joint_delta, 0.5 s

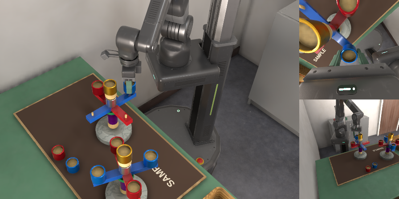R joints -53 21 107 0 52 68, 328 251 224, 0 0 -100, -25 -97 0, 47. Torso joints 489. Base. Camera 516 1183 1147, -19 -66 -73, -97 26 2

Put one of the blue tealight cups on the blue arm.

R500511507500482500490 B500500500
